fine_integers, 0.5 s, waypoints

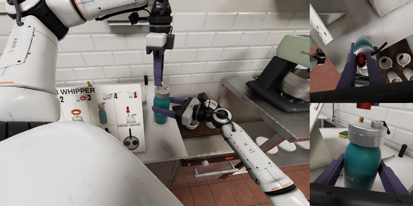R 434 303 1020, -15 96 -21, 99 16 0, 78. L 421 305 1149, 0 0 -100, 88 47 0, 22. Base. Head 43 41. Camera 132 57 1367, 55 51 -66, 68 -73 0
43356,30299,101998,-12381,-14436,-9919,7752,42121,30479,114938,16211,26885,57,2221,0,0,0,7455,7232

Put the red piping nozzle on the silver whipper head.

43353,30308,101989,-12386,-14388,-9915,6687,42052,30561,113326,16218,26884,55,1234,-1,3,1,7449,7227
